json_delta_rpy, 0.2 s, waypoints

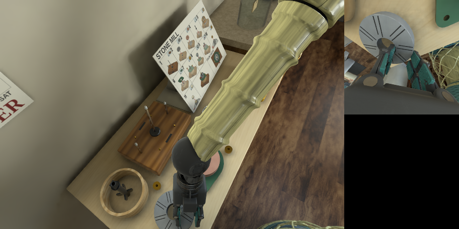R 587 142 70, -15 37 -92, -82 -56 -9, 41. Camera 525 183 675, 41 -41 -82, -80 -58 -12

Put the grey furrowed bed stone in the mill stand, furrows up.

{"arm": {"position": {"x": 26.8, "y": -21.3, "z": 41.4}, "rotation": {"roll": 0.2, "pitch": -0.6, "yaw": -2.8}, "grip": 0.25}}
